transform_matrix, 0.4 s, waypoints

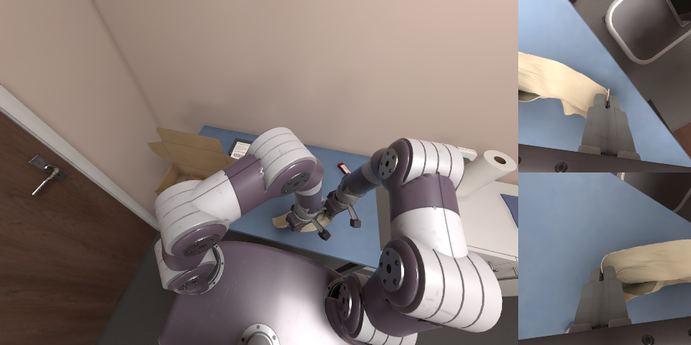R 372 -181 943, -1 2 -100, -61 79 2, 3. L 287 -62 957, 0 -1 -100, -65 76 -1, 3. Base. Camera 11 16 1674, 55 14 -82, 24 -97 0
right matrix: -0.789 -0.615 -0.011 0.372 -0.615 0.788 0.021 -0.181 -0.004 0.023 -1.000 0.943; gripper: 0.003
left matrix: -0.763 -0.646 0.004 0.287 -0.646 0.763 -0.007 -0.062 0.002 -0.008 -1.000 0.957; gripper: 0.003
base: 0.000 0.000 0.000

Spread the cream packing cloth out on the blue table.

right matrix: -0.727 -0.686 -0.007 0.398 -0.686 0.727 0.000 -0.150 0.005 0.005 -1.000 0.985; gripper: 0.005
left matrix: -0.711 -0.703 0.001 0.304 -0.703 0.711 -0.001 -0.035 0.000 -0.001 -1.000 1.001; gripper: 0.005
